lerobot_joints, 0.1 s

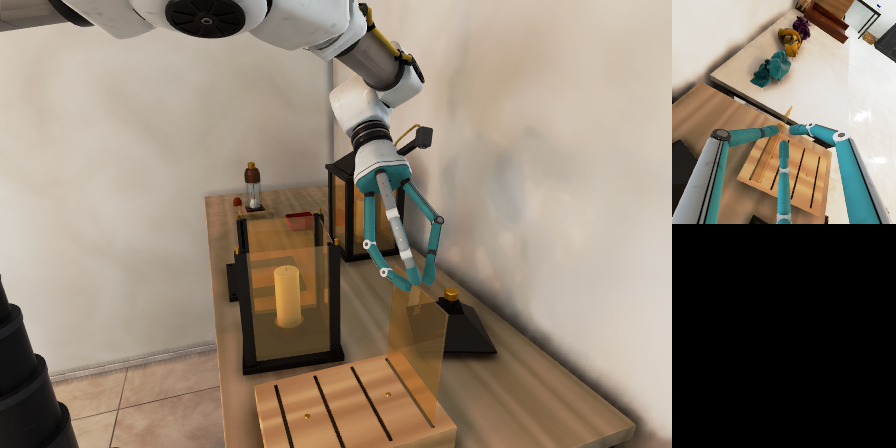R joints 102 35 -117 74 -108 105 44, 588 -395 1001, -10 -70 -71, -99 14 0, 18, tips 0 -16 199, 13 8 200, -13 8 199. Torso joints 401. Camera 295 -761 1250, 41 84 -35, 90 -44 -1
{"j1.pos": 101.9, "j2.pos": 34.8, "j3.pos": -116.9, "j4.pos": 74.2, "j5.pos": -107.9, "j6.pos": 104.7, "j7.pos": 43.9, "grip.pos": 10, "thumb_x.pos": 0.0, "thumb_y.pos": -15.8, "thumb_z.pos": 199.4, "index_x.pos": 13.4, "index_y.pos": 7.7, "index_z.pos": 199.5, "middle_x.pos": -13.3, "middle_y.pos": 7.7, "middle_z.pos": 199.4, "t1.pos": 401.1}

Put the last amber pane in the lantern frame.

{"j1.pos": 100.6, "j2.pos": 34.3, "j3.pos": -117.8, "j4.pos": 73.8, "j5.pos": -108.0, "j6.pos": 103.0, "j7.pos": 44.6, "grip.pos": 0, "thumb_x.pos": 0.0, "thumb_y.pos": -10.6, "thumb_z.pos": 197.3, "index_x.pos": 5.4, "index_y.pos": 2.7, "index_z.pos": 196.3, "middle_x.pos": -5.4, "middle_y.pos": 2.8, "middle_z.pos": 196.2, "t1.pos": 401.5}
